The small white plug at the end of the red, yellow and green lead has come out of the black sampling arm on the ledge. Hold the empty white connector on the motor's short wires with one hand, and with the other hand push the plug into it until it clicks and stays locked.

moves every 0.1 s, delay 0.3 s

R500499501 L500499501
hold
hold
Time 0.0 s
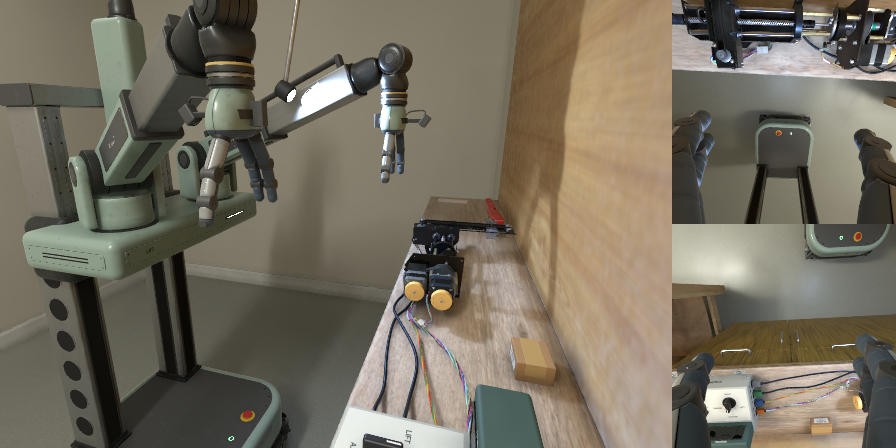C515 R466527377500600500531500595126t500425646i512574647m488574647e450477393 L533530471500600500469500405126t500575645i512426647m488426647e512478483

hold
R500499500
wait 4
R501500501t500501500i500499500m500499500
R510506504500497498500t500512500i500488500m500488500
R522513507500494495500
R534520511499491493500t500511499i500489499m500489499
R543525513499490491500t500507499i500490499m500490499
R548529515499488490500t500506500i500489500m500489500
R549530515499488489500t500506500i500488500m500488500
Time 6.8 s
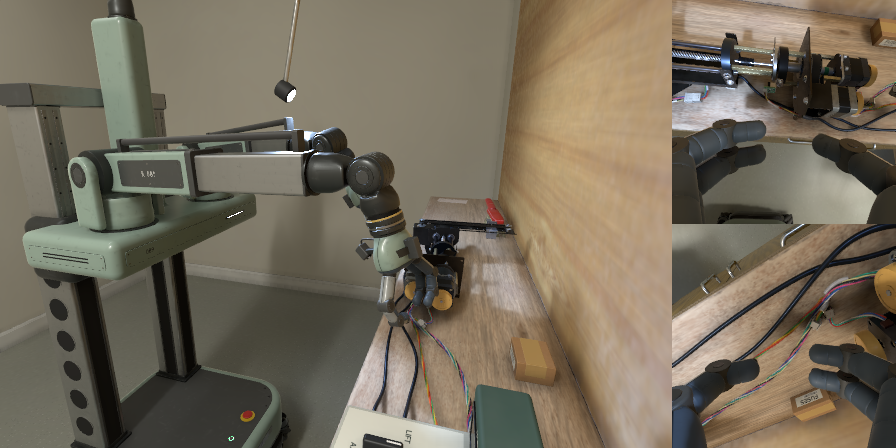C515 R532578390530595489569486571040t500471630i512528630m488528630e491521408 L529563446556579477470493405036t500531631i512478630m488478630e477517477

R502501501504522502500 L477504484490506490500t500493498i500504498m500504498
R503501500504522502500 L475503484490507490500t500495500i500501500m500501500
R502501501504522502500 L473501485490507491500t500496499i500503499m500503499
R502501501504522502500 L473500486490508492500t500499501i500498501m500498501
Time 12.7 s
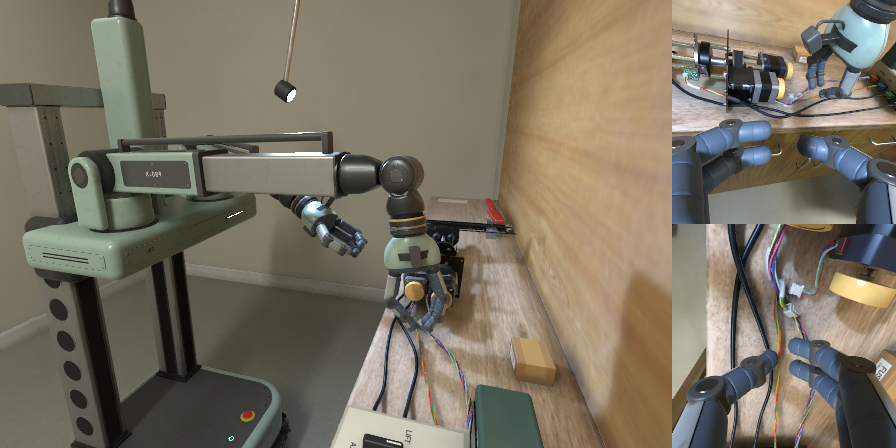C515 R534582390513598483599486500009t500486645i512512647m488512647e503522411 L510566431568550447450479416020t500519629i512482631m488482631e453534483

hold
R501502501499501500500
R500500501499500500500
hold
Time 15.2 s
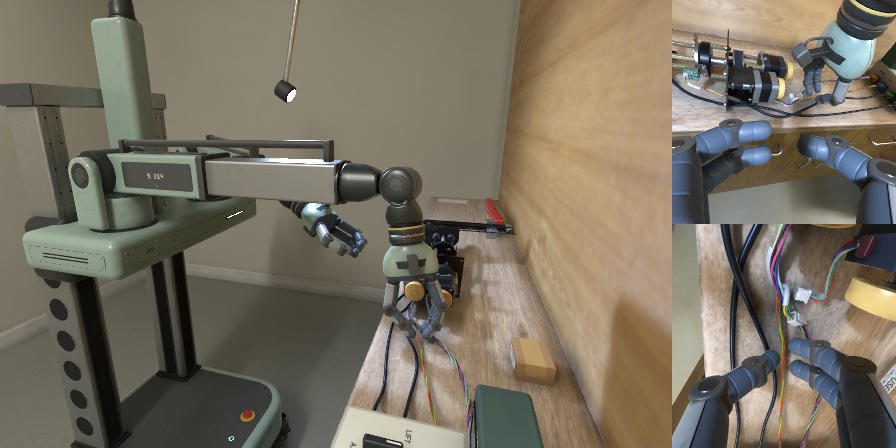C515 R534586390512597479599487498008t500488645i512512647m488512647e504526413 L510566431568550447450479416020t500519629i512482631m488482631e453534483

R501500501t500494501i500502500m500502500
R503499502t500493501
R504499504
R504499504
R504500504t500496501
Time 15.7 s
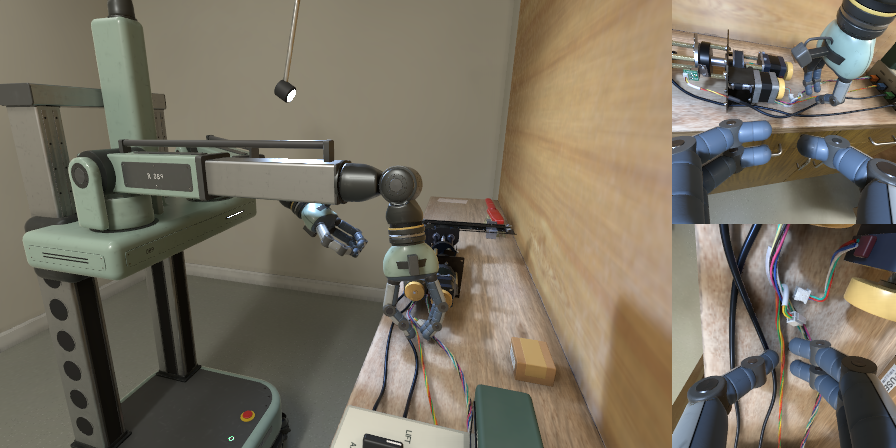C515 R534586390512597479599487498010t500486645i512513647m488513647e504526413 L510566431568550447450479416020t500519629i512482631m488482631e453534483

Rt500498501
R501501502
R499501501
R498501501t500501500
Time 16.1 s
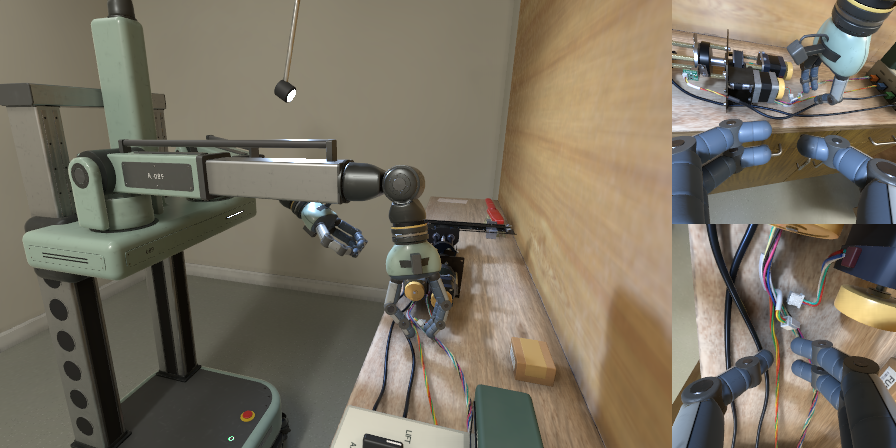C515 R535585391512597479599487498016t500481646i512514647m488514647e505526414 L510566431568550447450479416020t500519629i512482631m488482631e453534483

R498502501
R497502501t500501500
R497502501
R497502501
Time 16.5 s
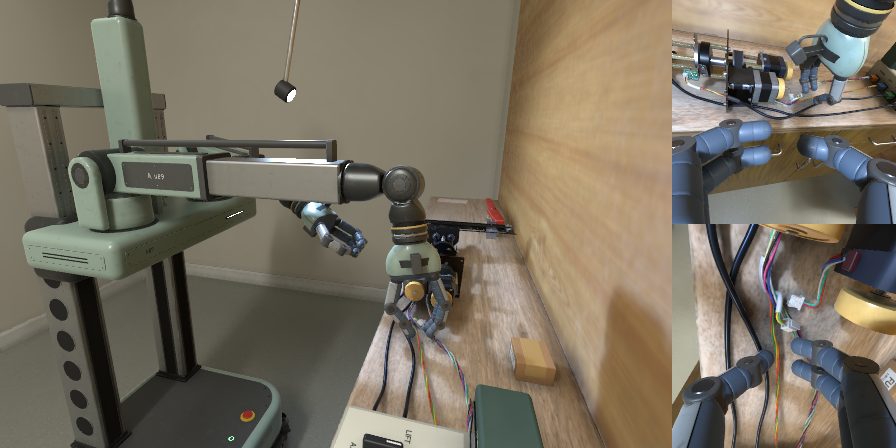C515 R535586391512597479599487498015t500483646i512514647m488514647e505526414 L510566431568550447450479416020t500519629i512482631m488482631e453534483

R498502501
R499503501
hold
R500499500t500496501
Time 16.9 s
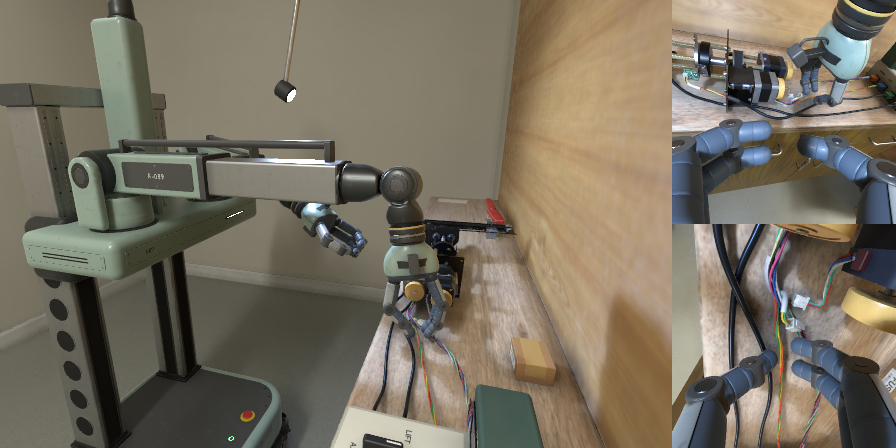C515 R534586391512597479599487498012t500486645i512514647m488514647e504527414 L510566431568550447450479416020t500519629i512482631m488482631e453534483

R500499501
hold
Rt500496502
hold
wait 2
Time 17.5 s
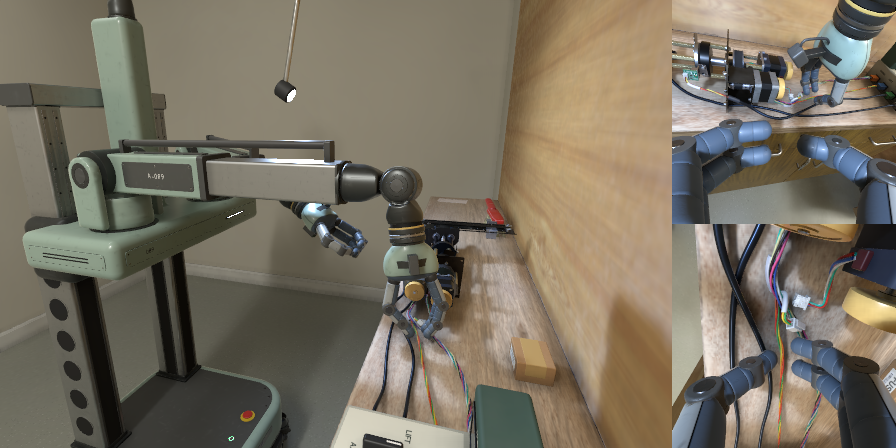C515 R534586391512597479599487498012t500485645i512514647m488514647e504527414 L510566431568550447450479416020t500519629i512482631m488482631e453534483

R500499501t500496501
R501499501
R502499501
R503500500
R502501500
R501502500t500499500
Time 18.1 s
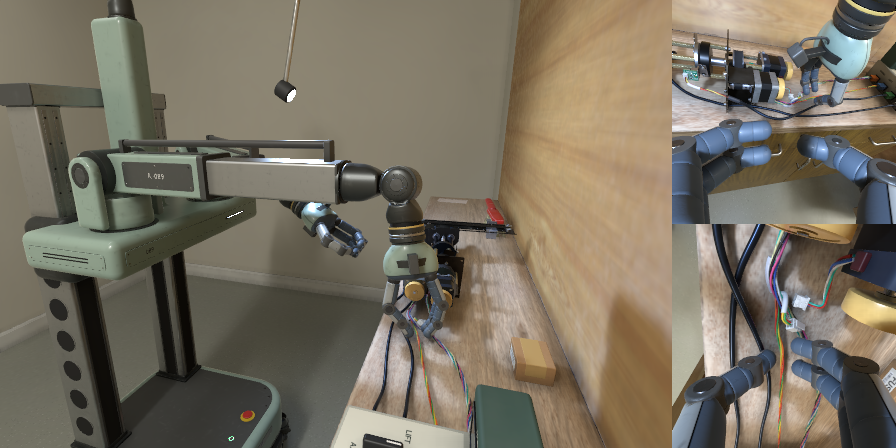C515 R534586392512597479599487498014t500484646i512514647m488514647e504526414 L510566431568550447450479416020t500519629i512482631m488482631e453534483

R501503500
R501504500t500501500
R501504500
R500499500t500502500
R501499500
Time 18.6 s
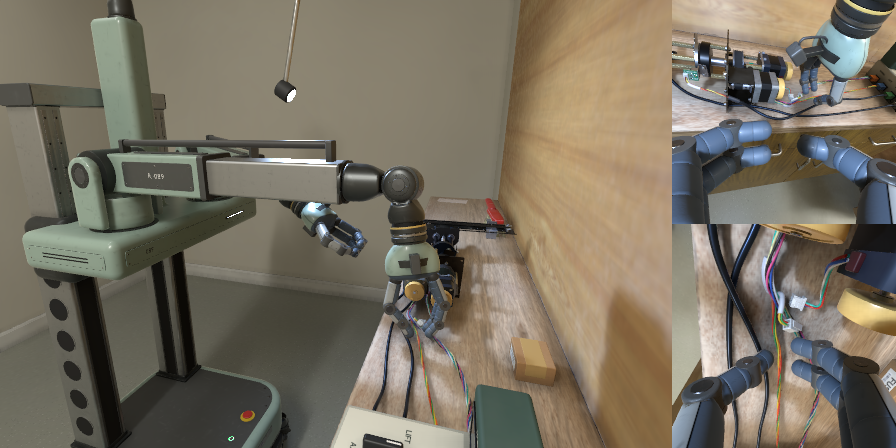C515 R535586392512597479599488498016t500482646i512514647m488514647e505527414 L510566431568550447450479416020t500519629i512482631m488482631e453534483

hold
Rt500501500
hold
hold
hold
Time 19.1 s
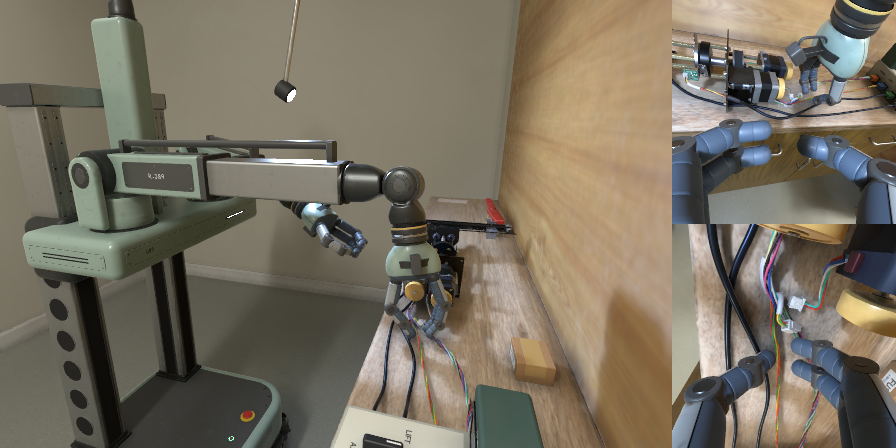C515 R535586392512597479599487498014t500484646i512514647m488514647e505527414 L510566431568550447450479416020t500519629i512482631m488482631e453534483

R500500500
Rt500506500i500495500m500495500
R500501501
Rt500506500i500494500m500495500
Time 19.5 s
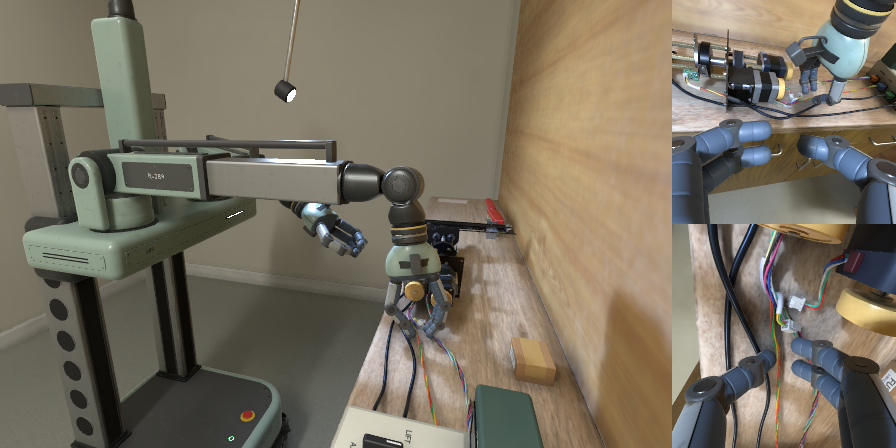C515 R535586392512597479599487498013t500484646i512514647m488514647e505527414 L510566431568550447450479416020t500519629i512482631m488482631e453534483

Rt500506500i500493500m500494500
Rt500506500i500498499m500494500
Rt500506500m500494500
Rt500506499m500494499
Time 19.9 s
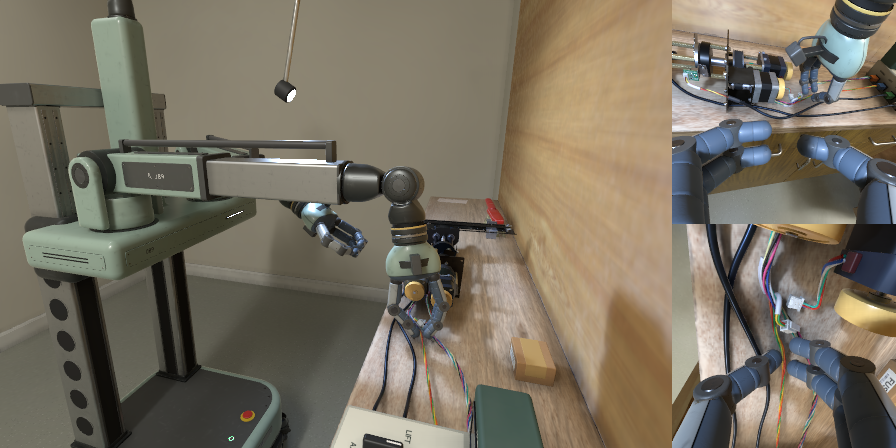C515 R535586392512597479599487498004t500490646i512513648m488510647e505527414 L510566431568550447450479416020t500519629i512482631m488482631e453534483

R499501500t500505497i500494498m500495498
Rt500514492i500486495m500488494
Rt500522486i500479491m500482490
Rt500524485i500479490m500480489
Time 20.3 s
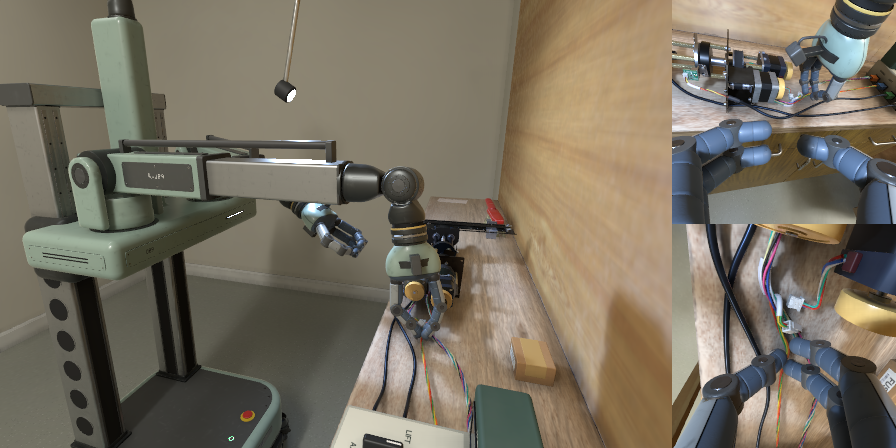C515 R535586392512597479599487498000t500495647i512513647m488506648e505527414 L510566431568550447450479416020t500519629i512482631m488482631e453534483

hold
Ri500484492
Ri500485493
Rt500522486
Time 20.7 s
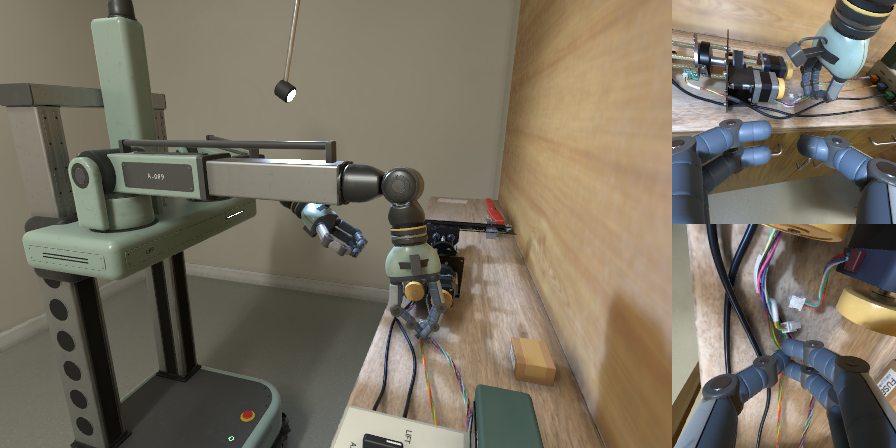C515 R535586391512597479599487498000t500497645i512506645m488505647e505527414 L510566431568550447450479416020t500519629i512482631m488482631e453534483

R500498501
R500496501
R499493501
R499490500
